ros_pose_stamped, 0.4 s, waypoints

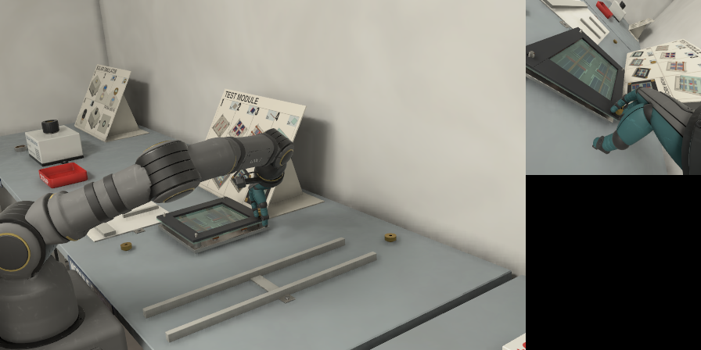R 587 123 53, 0 0 -100, 26 96 0, 35, tips 12 5 104, 13 69 105, 5 36 62. Base. Camera -78 -994 565, 50 81 -30, 84 -54 -8
pose: {position: {x: 0.5868, y: 0.1227, z: 0.0530}, orientation: {x: 0.132, y: 0.991, z: 0.002, w: 0.000}}
gripper: {position: 0.0350}
thumb: {thumb_x: 0.0124, thumb_y: 0.0049, thumb_z: 0.1044}
index: {index_x: 0.0134, index_y: 0.0689, index_z: 0.1053}
middle: {middle_x: 0.0054, middle_y: 0.0361, middle_z: 0.0622}
base: {forward: 0.0000, left: 0.0000, turn_left: 0.000}

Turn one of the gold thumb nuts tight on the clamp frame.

pose: {position: {x: 0.6003, y: 0.1419, z: 0.0526}, orientation: {x: 0.131, y: 0.991, z: 0.002, w: -0.001}}
gripper: {position: 0.0380}
thumb: {thumb_x: 0.0125, thumb_y: 0.0048, thumb_z: 0.1043}
index: {index_x: 0.0126, index_y: 0.0751, index_z: 0.1051}
middle: {middle_x: 0.0054, middle_y: 0.0362, middle_z: 0.0623}
base: {forward: 0.0001, left: 0.0000, turn_left: 0.000}
